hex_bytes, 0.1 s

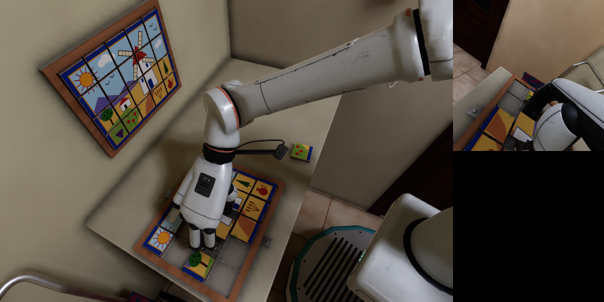R -60 562 205, 2 100 2, -47 3 -88, 59, tips 21 25 177, 33 105 178, 9 105 178, -14 60 80, -31 59 72. Base. Camera 1437, -6 79 60, 100 8 0

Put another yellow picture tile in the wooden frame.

7FD7F47F185E8018008EE80C8168008008008008008008008007FE8168067F1822800800800
